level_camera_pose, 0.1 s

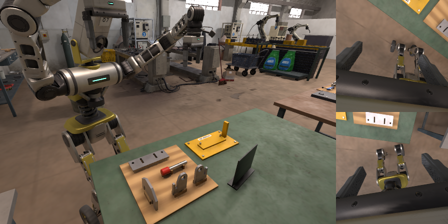R -181 44 579, 0 100 0, -62 0 -78, 110. L 121 147 861, 0 100 0, -62 0 -78, 110. Base. Camera 534, 1 44 90, 100 -2 0
R455511395500600500438500422110 L530537465500600500438500422110 B500500500

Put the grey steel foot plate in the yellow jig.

B509500486
